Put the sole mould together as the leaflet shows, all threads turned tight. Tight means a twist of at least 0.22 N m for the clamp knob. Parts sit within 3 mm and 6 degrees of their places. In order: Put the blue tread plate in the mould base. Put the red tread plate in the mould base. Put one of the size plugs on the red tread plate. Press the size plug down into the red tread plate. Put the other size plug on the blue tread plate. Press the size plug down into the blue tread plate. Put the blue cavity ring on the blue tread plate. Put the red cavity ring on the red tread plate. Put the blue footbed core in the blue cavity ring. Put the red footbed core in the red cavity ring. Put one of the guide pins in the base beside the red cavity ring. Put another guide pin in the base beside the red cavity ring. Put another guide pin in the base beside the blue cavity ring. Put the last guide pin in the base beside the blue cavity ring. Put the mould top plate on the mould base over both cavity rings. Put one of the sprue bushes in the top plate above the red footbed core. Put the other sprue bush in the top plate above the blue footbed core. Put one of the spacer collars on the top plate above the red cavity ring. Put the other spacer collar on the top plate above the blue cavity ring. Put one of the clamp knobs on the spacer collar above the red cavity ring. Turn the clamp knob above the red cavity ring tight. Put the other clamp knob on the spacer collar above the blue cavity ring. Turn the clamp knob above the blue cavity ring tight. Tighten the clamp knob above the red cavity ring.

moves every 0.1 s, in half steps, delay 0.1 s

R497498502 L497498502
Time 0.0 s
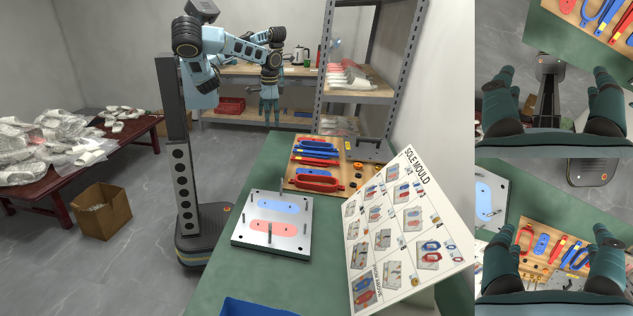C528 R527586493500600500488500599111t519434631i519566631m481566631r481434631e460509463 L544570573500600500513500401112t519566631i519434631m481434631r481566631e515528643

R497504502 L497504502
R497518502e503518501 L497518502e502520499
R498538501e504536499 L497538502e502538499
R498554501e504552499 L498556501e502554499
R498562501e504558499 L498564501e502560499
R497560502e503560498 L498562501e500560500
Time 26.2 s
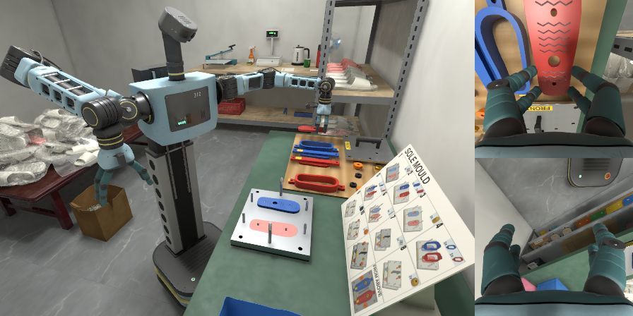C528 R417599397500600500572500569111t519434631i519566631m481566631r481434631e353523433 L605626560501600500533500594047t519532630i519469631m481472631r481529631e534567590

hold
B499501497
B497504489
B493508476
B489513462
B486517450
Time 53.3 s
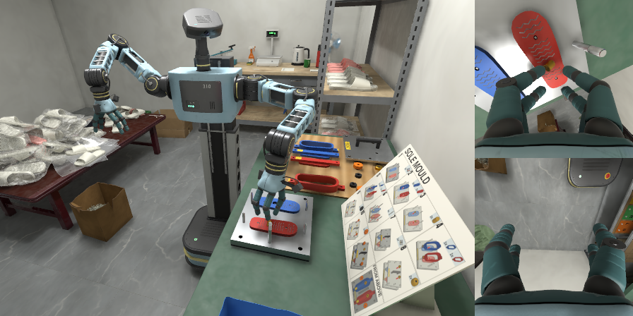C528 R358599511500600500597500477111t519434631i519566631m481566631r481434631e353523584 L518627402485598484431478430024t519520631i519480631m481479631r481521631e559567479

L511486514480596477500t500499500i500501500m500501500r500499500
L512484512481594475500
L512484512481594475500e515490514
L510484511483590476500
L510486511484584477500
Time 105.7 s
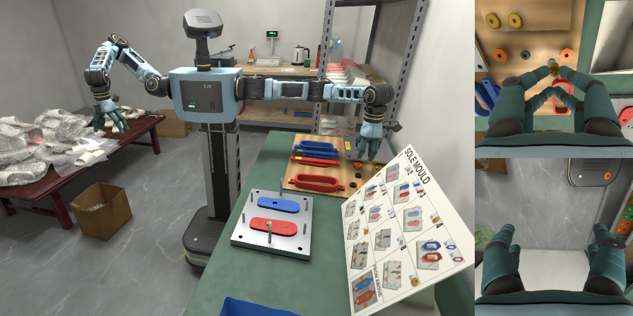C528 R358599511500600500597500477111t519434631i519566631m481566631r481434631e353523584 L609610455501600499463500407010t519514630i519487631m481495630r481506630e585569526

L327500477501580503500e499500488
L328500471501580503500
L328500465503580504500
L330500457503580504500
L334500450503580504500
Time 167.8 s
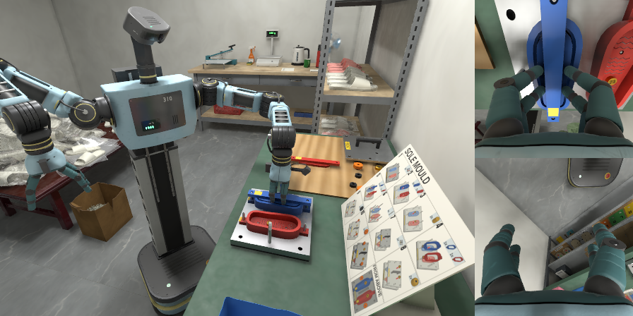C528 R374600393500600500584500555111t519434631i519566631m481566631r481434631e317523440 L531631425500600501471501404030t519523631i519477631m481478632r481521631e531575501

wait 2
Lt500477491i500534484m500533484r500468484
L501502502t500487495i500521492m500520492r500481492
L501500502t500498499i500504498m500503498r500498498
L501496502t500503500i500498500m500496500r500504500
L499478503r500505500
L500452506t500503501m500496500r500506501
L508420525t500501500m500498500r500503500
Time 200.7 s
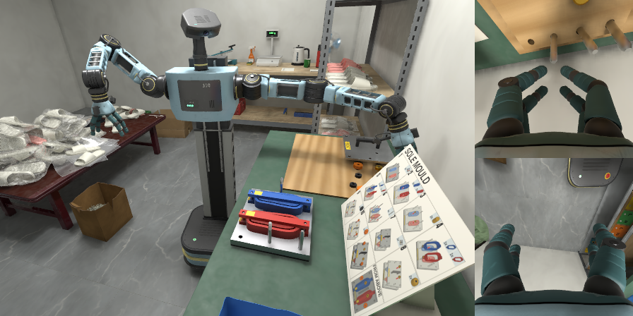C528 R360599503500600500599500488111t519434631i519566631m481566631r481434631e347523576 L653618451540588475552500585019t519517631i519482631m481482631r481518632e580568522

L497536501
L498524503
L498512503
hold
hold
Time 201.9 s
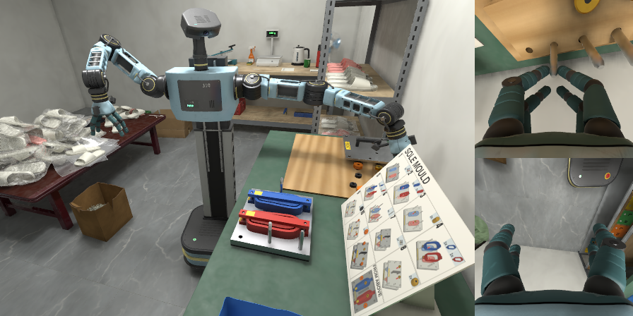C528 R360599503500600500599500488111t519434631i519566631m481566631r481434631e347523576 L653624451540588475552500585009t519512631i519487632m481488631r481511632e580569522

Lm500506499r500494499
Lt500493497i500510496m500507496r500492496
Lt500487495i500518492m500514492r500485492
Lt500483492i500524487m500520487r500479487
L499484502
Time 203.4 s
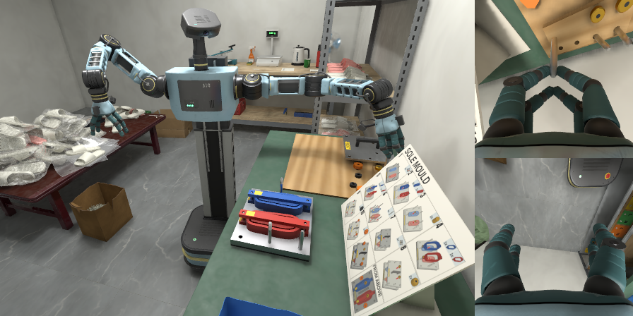C528 R360599503500600500599500488111t519434631i519566631m481566631r481434631e347523576 L628603444534590472566498575006t519510631i519488631m481494630r481505630e582563530

L332500455503536507500
L334500454503536507500
L333502451502536504500
L334500449502536504500
L336500446501536506500
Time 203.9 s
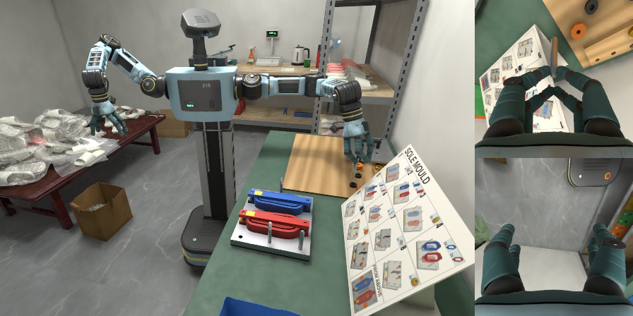C528 R359599503500600500599500488111t519434631i519566631m481566631r481434631e347523576 L596603434525591467581499558006t519510631i519488631m481494630r481505630e581564528

L338500442500536504500
L340500439500536504500e472526424
L341498437498536503500e463524416
L343498434497534501500e454522411
L344498432497534501500e445522407
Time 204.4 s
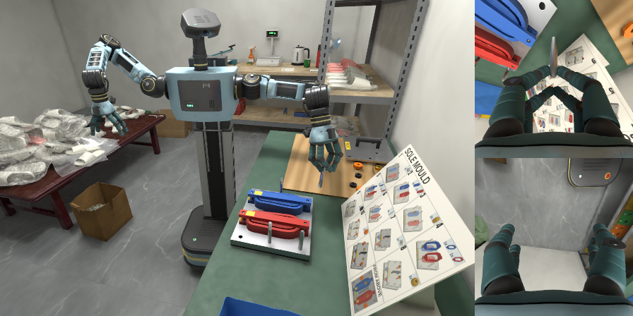C528 R359599503500600500599500488111t519434631i519566631m481566631r481434631e347523576 L564603422514592463593500537006t519510631i519488631m481494630r481505630e577569514

L347498429497534501500
L348498427494536501500
L350498424494536501500
L350498424493534500500
L351496422493534500500
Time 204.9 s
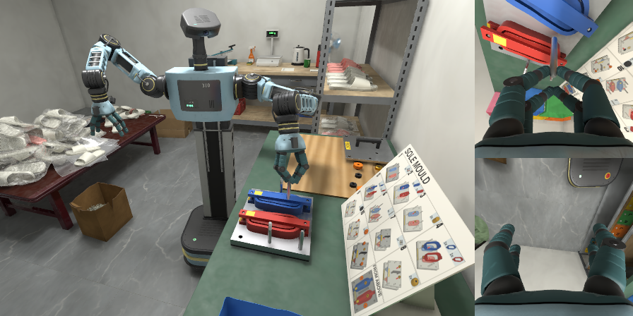C528 R359599503500600500599500488111t519434631i519566631m481566631r481434631e347523576 L534603407505591459599501514006t519510631i519488631m481494630r481505630e564573496

L351504422491534499500
L355514422491534499500
L372534433491528499500
L402560449491522499500
L437572468493514500500
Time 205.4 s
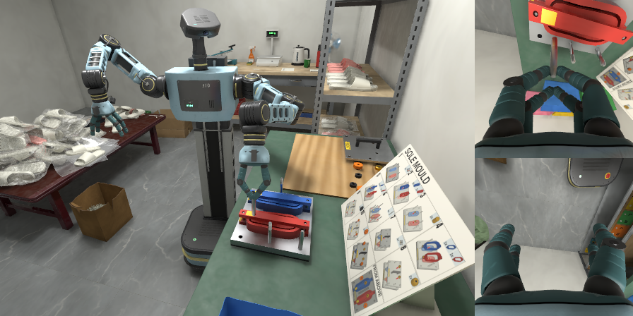C528 R359600503500600500599500488111t519434631i519566631m481566631r481434631e347523576 L505605391495589455600501491006t519510631i519488631m481494630r481505630e544574481

L470568484
L491550495
hold
hold
L502502501
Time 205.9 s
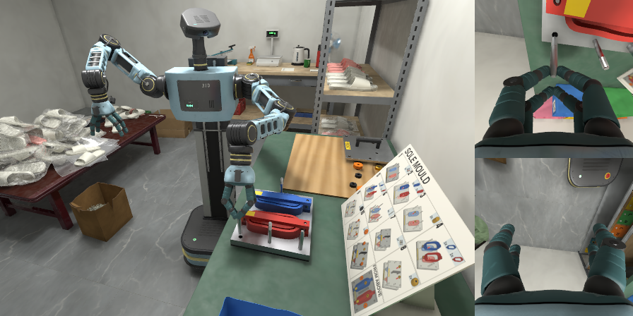C528 R359600503500600500599500488111t519434631i519566631m481566631r481434631e347523576 L496616387493588453599500485006t519510631i519488631m481494630r481505630e538579479

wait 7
L502498504
hold
hold
L503500502
hold
hold
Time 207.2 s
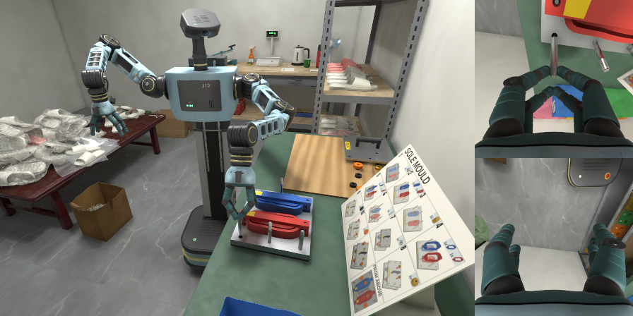C528 R359600503500600500599500488111t519434631i519566631m481566631r481434631e347523576 L497617387493588453599500485006t519510631i519488631m481494630r481505630e538579479

L501498503
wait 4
L501500503
L502502504499500502500
L502506504
L502508504501500503500
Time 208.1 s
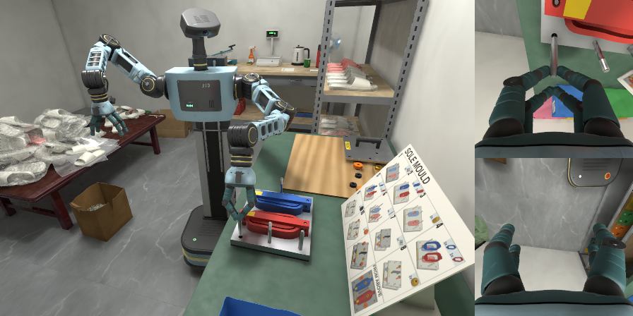C528 R359600503500600500599500488111t519434631i519566631m481566631r481434631e347523576 L497617387493588453599500485006t519510631i519488631m481494630r481505630e538579479

L502510504
L501512503
L501512503
L502512501
L502512501
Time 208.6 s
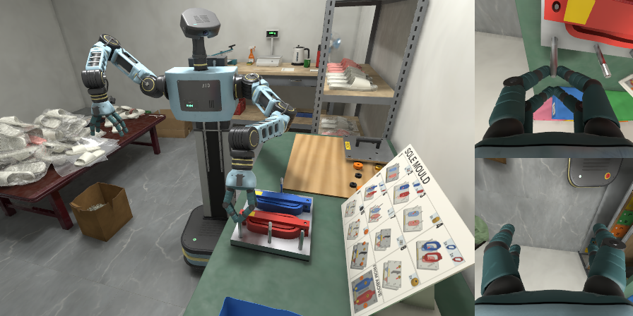C528 R359600503500600500599500488111t519434631i519566631m481566631r481434631e347523576 L497620387492588453599502485006t519510631i519488631m481494630r481505630e538580480

L502514501
L501514503
L501516503
L501514503
L501514503
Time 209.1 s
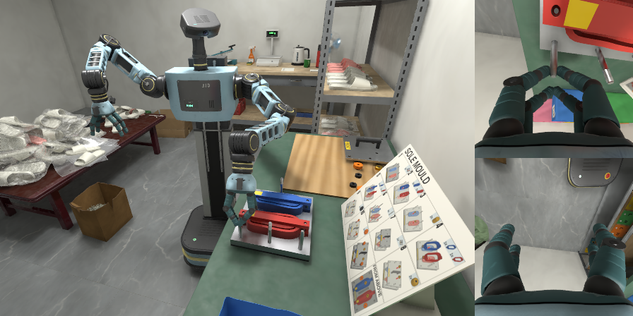C528 R359600503500600500599500488111t519434631i519566631m481566631r481434631e347523576 L497623387492588453599501485006t519510631i519488631m481494630r481505630e538581480

hold
L501504503
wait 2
Lt500489495i500519491m500515492r500485492
L502498501t500496499i500506498m500505498r500495498
Lt500501500i500499500m500499500r500501500
L502494504t500503500i500497500m500497500r500503500
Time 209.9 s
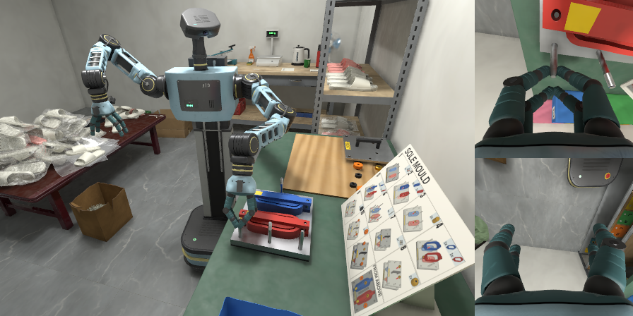C528 R359600503500600500599500488111t519434631i519566631m481566631r481434631e347523576 L497624387492588453599502485006t518510631i519488631m481494630r481505630e538582480

L507476507t500505500i500495500m500495500r500505500
L519456514500496500500t500507500i500494499m500492500r500510500
L552450537502488501500t500505500i500496499m500492500
L588460564504480500500t500502500i500499500m500494501
L617478584506474501500m500496501r500504500
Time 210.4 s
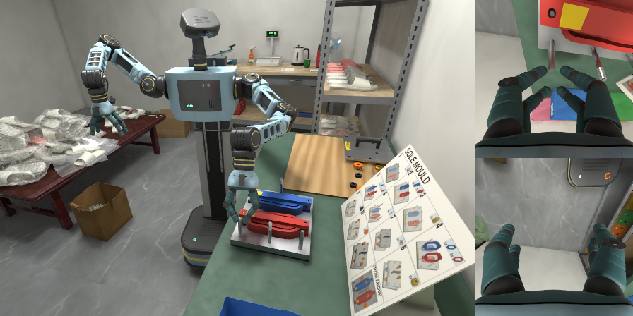C528 R359600503500600500599500488111t519434631i519566631m481566631r481434631e347523576 L499619389492588453599502487020t518518631i519482631m481486630r481514631e541580481

L635490593508470502500i500501500
L643496595509468501500
L646498595509468501500e601480591
L648498591507468500500e594468595
L651500591507468500500e583468598
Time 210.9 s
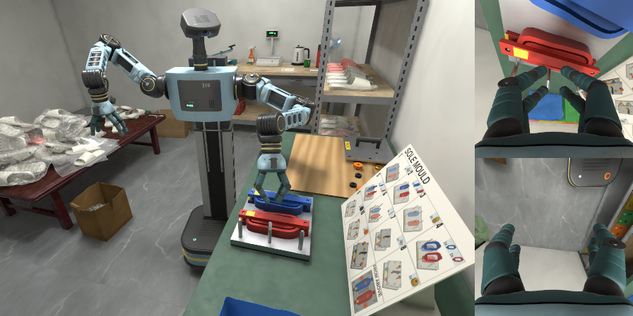C528 R359599503500600500599500488111t519434631i519566631m481566631r481434631e347523576 L524617405500590456600503506019t518518631i519482631m481483631r481518631e562579495

L653500587507466500500e571464598
L653500583507466500500
L655500579506466499500
L656498578506466499500
L657498573504466498500
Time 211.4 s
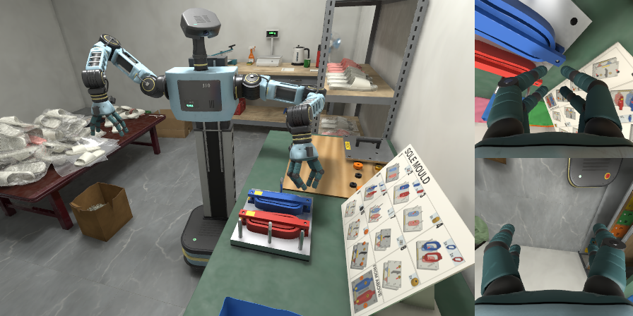C528 R359599503500600500599500488111t519434631i519566631m481566631r481434631e347523576 L554617422509591460596502528019t518518631i519483631m481483631r481518631e577572515

L656498571504466498500
L658498567502466497500
L658498564502466497500
L660498564500466496500
L659498563499466497500
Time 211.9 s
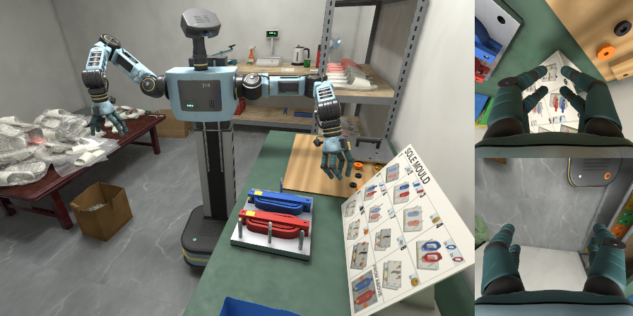C528 R359599503500600500599500488111t519434631i519566631m481566631r481434631e347523576 L583617434518592465588501548019t518517631i519483631m481483631r481518631e582563531

L659498563498466496500
L659496563496466495500
L658496564497466493500e501496522
L659498565497466493500
L659498563497468493500
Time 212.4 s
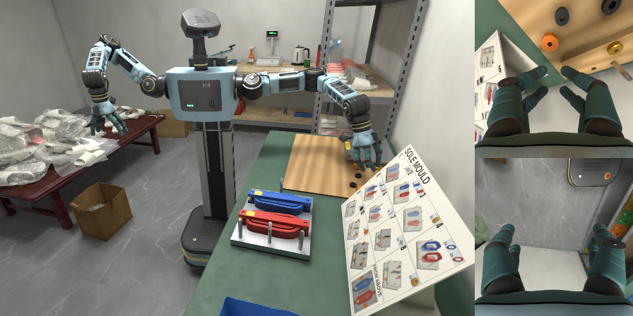C528 R359599503500600500599500488111t519434631i519566631m481566631r481434631e346523576 L618617448528591470573500568019t518517631i519483631m481483631r481518631e583559538

L655498561497468493500
L641498557495470492500
L622498550494474494500
L594498539496480495500
L566498527498486496500
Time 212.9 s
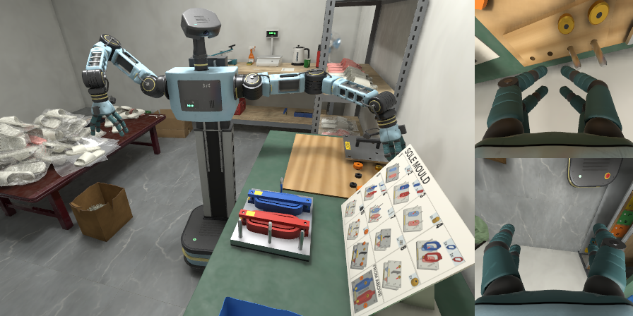C528 R360599503500600500599500488111t519434631i519566631m481566631r481434631e347523576 L648617459537589474557500582019t518518631i519483631m481483631r481518631e583561535

L537498516
L516498508499496497500
hold
hold
hold
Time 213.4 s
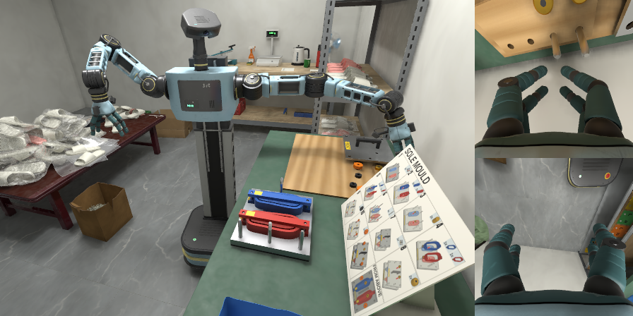C528 R360599503500600500599500488111t519434631i519566631m481566631r481434631e347523576 L657617463539589475552500585019t518517631i519483631m481483631r481518631e582563532

hold
hold
L494498501
hold
hold
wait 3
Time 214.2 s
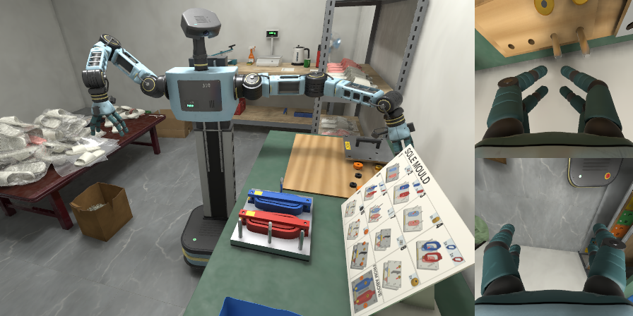C528 R360599503500600500599500488111t519434631i519566631m481566631r481434631e347523576 L656617463540588475552500585019t518517631i519483631m481483631r481518631e582563532

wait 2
L496496502500510500500
L496496502502522501500
L494496506501540503500
L493496507501556503500
L492496509497566501500
L491496506497570498500
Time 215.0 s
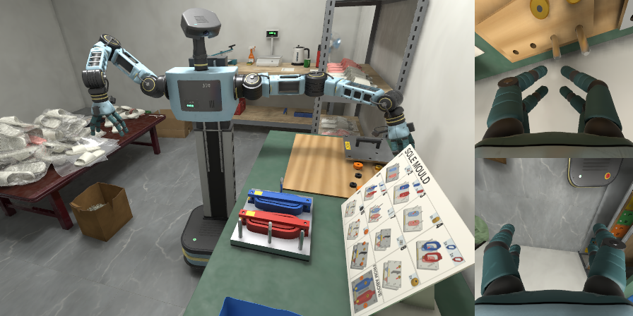C528 R360599503500600500599500488111t519434631i519566631m481566631r481434631e347523576 L655617463534589470566500575019t518517631i519483631m481483631r481518631e582563533

L491496506493566496500
L492496505493558496500
L494496506493544496500
L495498504495532497500
hold
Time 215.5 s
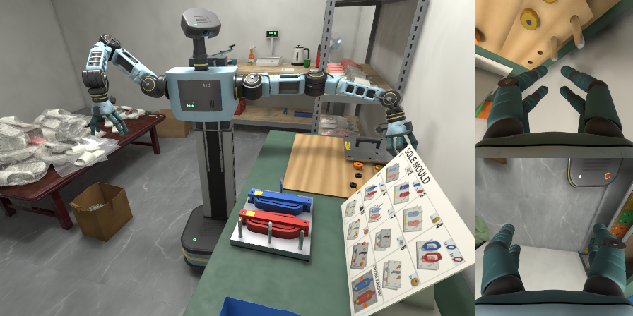C528 R360599503500600500599500488111t519434631i519566631m481566631r481434631e347523576 L654616463520587455591501541019t518517631i519483631m481483631r481518631e583563535

L496498502
hold
hold
hold
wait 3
L499514502
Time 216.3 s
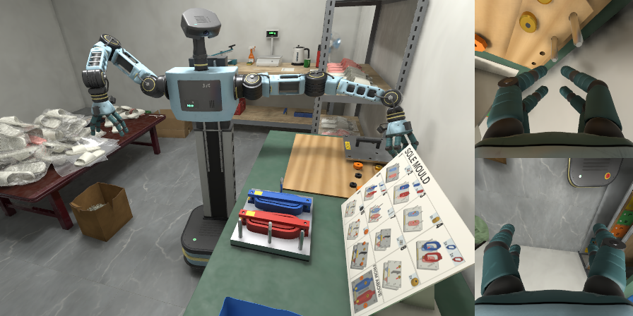C528 R360599503500600500599500488111t519434631i519566631m481566631r481434631e347523576 L653617463517586453594500534019t518517631i519483631m481483631r481518631e583563535

L499530502
L499540502
L499538502501500498500
L499524502
hold
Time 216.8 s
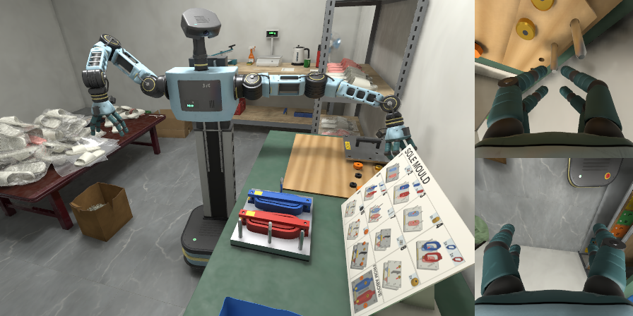C528 R360599503500600500599500488111t519434631i519566631m481566631r481434631e347523576 L654623463517586453594500534019t518517631i519483631m481483631r481518631e582564533

hold
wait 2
Lt500495500i500505500m500505500r500496500
hold
Lt500495500m500505500r500496500
Lt500495500i500505500m500506500r500496500
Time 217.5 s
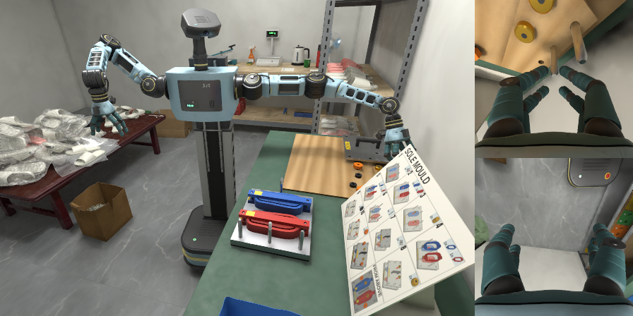C528 R360599503500600500599500488111t519434631i519566631m481566631r481434631e347523576 L654624463517587453594500534013t518514631i519485631m481486631r481515631e582564533

Lt500497500i500502500m500505500r500496500
Lt500501500i500500499m500505500r500496500
Lm500506500r500496501
Lr500496501
Lr500495500
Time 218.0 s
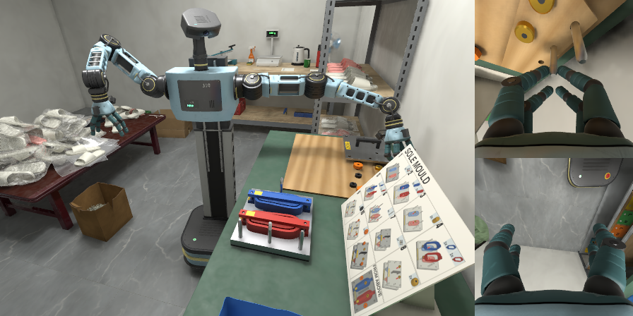C528 R360599503500600500599500488111t519434631i519566631m481566631r481434631e347523576 L654624463517587453594500534011t518513631i519486631m481493631r481510631e582564533

Lt500498499m500502499r500498499
Lt500492497i500509497m500510495r500490495
Lt500487495i500517493m500518490r500483491
Lt500488495i500519492m500519489r500481490
Lt500489495m500519489
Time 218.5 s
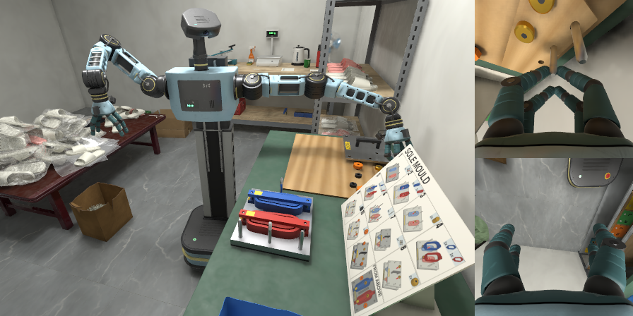C528 R360599503500600500599500488111t519434631i519566631m481566631r481434631e347523576 L654624463517587453594500534007t518511630i519487630m481496631r481507631e582564533

L498486503t500489495i500519491r500481490
L498464503m500519489
L486440496502504501500
L464420482503512499500
L430424464508524498500t500488494i500520490m500520488r500480488
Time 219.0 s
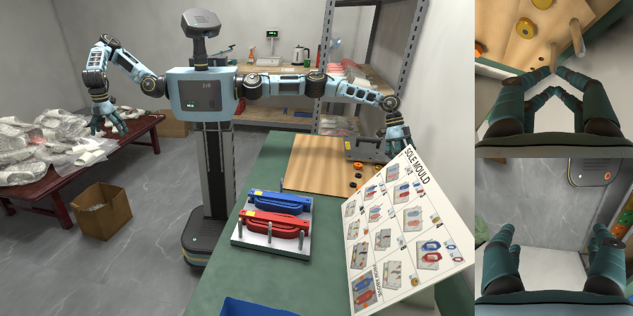C528 R360599503500600500599500488111t519434631i519566631m481566631r481434631e347523576 L653620463517587453594500534006t518510630i519488630m481496631r481507631e582563534

L399446447512536496500t500487494i500521490m500521488r500479488
L373470436514544497500e501494510
L360488430514548497500e501500498
L353496430513550498500e500508493
L351498434512552500500
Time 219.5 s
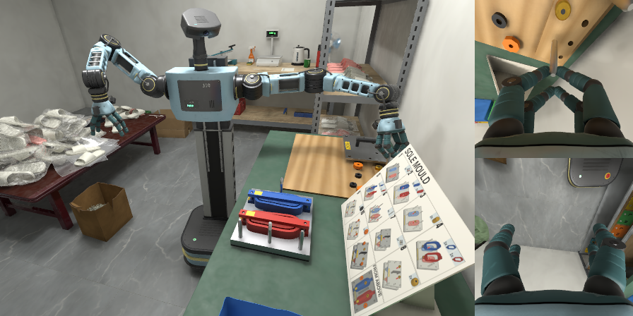C528 R360599503500600500599500488111t519434631i519566631m481566631r481434631e347523576 L635610453509590457599496512006t518510630i519488630m481496631r481507631e583560537

L347498436510554499500
L344498441509554501500
L343498446507554500500
L341498453506554501500
L341498461505554503500
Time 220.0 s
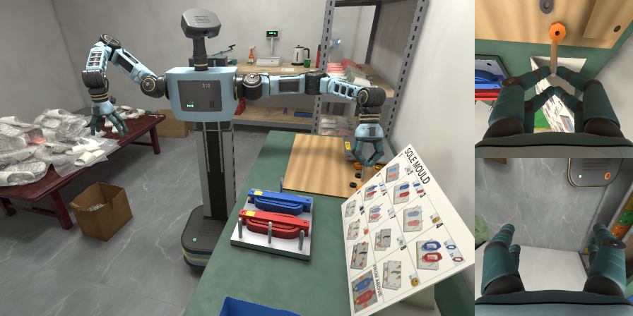C528 R360599503500600500599500488111t519434631i519566631m481566631r481434631e347523576 L605610440496593463597495476006t518510630i519488630m481496631r481507631e582562533

L338498469504554505500
L339500476501554506500
L339504478501554506500
L349512482499550506500
L366522485499544506500
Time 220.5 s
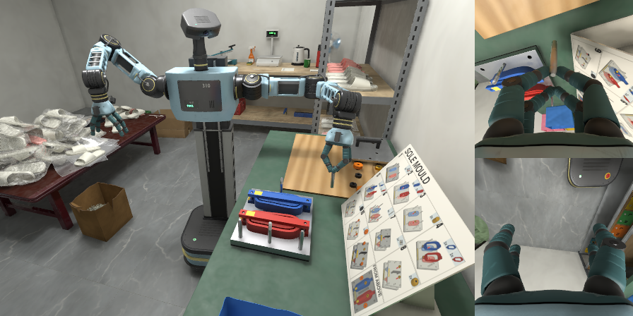C528 R359599503500600500599500488111t519434631i519566631m481566631r481434631e347523576 L576610434483594469584497446006t518510630i519488630m481496631r481507631e581565527

L398530491500534504500
L432534496498522503500
L463528499499512502500
hold
hold
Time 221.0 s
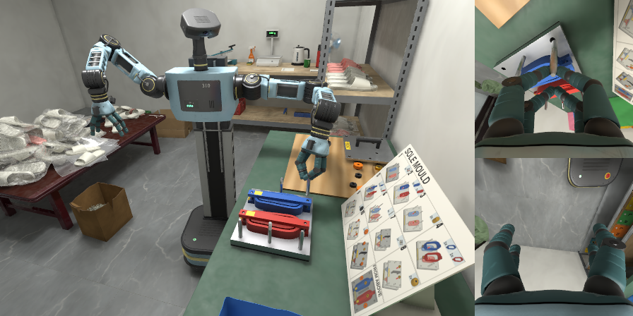C528 R359599503500600500599500488111t519434631i519566631m481566631r481434631e347523576 L554616431474593474568499427006t518510630i519488630m481496631r481507631e580569521

hold
hold
hold
hold
L501498503
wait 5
L499500502t500488495i500522489
L500502500502500501500
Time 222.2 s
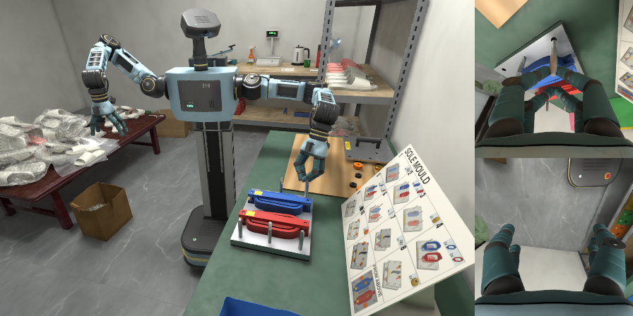C528 R359599503500600500599500488111t519434631i519566631m481566631r481434631e347523576 L553617431473593474567499426006t518510630i519488630m481496631r481507631e580569521

L500504500503500502500
L501506498505500503500
L500506500
L498508499
L499510502
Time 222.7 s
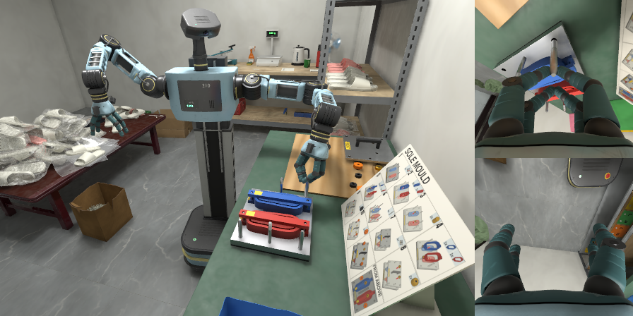C528 R359599503500600500599500488111t519434631i519566631m481566631r481434631e347523576 L553618431472593476567501426006t518510630i519489630m481496631r481507631e579570520

L499512502
L501512503
L499512502
L499514502
L499514502
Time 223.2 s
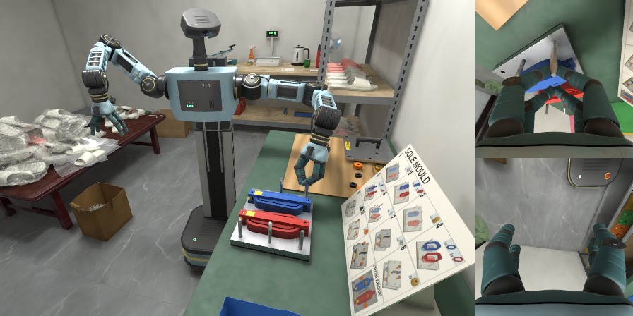C528 R359599503500600500599500488111t519434631i519566631m481566631r481434631e347523576 L553621431472593477567502426006t518510630i519489630m481496631r481507631e579570519

L501514503
L501512503
L499512502
L499512502
L499510502
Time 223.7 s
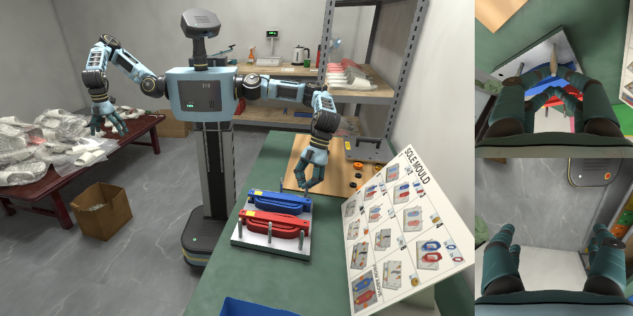C528 R359599503500600500599500488111t519434631i519566631m481566631r481434631e347523576 L553624431472593477567502426006t518510630i519489630m481496631r481507631e579571519

hold
hold
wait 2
L499500502t500494497i500511495m500511494r500489495
Lt501500500i500499500m500499500r500499500
L499498502t500502500i500498500m500498500r500502500
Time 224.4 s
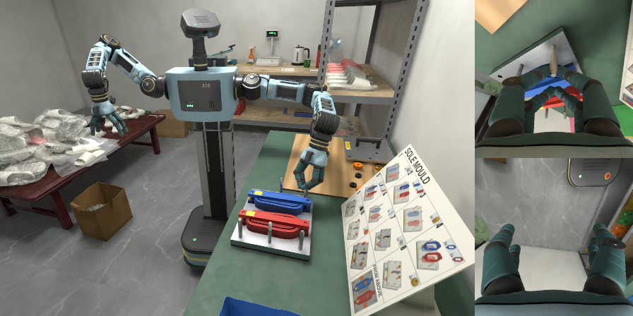C528 R359600503500600500599500488111t519434631i519566631m481566631r481434631e347523576 L553625431472593477567502426006t518510630i519489630m481496631r481507631e579571519

L502494504t500504500i500496500m500496500r500504500
L511480509503494499500t500507500i500494500m500489500r500509500
L524464517504488500500t500507500i500493500
L555456536508470498500t500503501i500498501
L585458557512454496500
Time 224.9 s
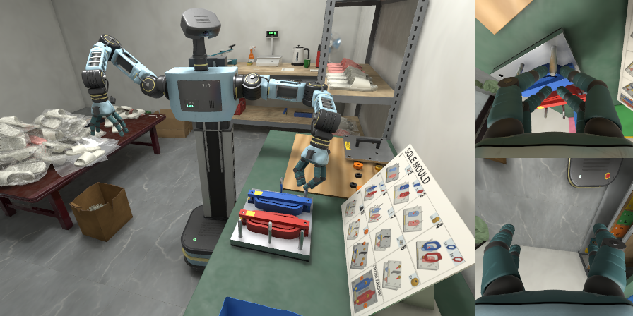C528 R359599503500600500599500488111t519434631i519566631m481566631r481434631e347523576 L554623431473593477569502428019t519517630i519482630m481487631r481514631e579570520

L614470575516440493500m500498500r500502500
L627482583516432493500i500501500
L636490584514428492500e511458577
L637496582512426491500e506466570
L642496578510424492500
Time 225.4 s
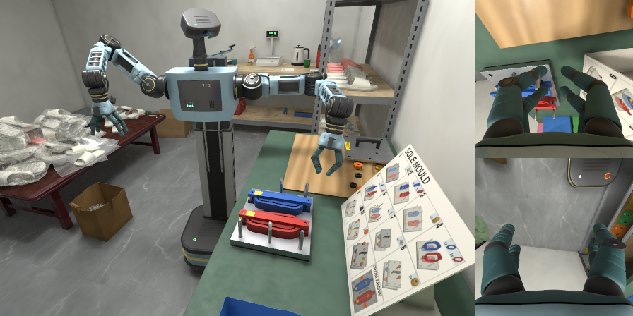C528 R359599503500600500599500488111t519434631i519566631m481566631r481434631e347523576 L573617443483596477589505454019t519518631i519482631m481483631r481517631e582562533

L643498577508424491500
L645498570504424490500
L647498567502424489500
L650498562499424490500
L651498556496424491500
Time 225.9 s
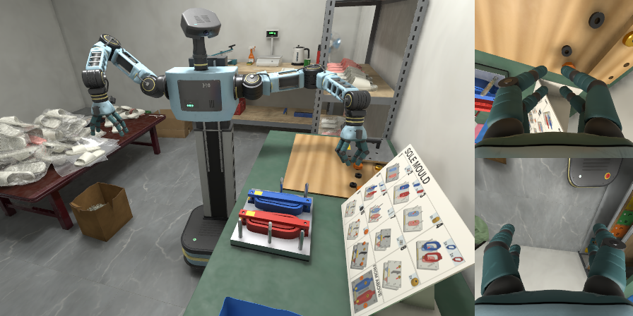C528 R359599503500600500599500488111t519434631i519566631m481566631r481434631e346523576 L601617457500598478600501505019t519518631i519482631m481483631r481518631e582556544

L654498551495424490500
L654498548492426490500
L652498542488426488500
L650498539486428489500
L637498533486434489500
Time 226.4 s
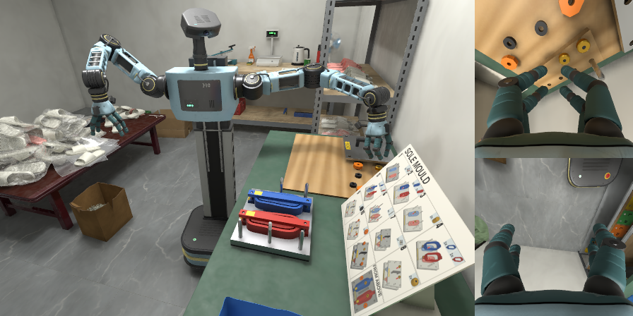C528 R360599503500600500599500488111t519434631i519566631m481566631r481434631e346523576 L635617469518596479582497558019t519518631i519482631m481483631r481518631e582556543

L620498527487444490500
L590500522489458491500
L562502514493470493500
L534500509
hold
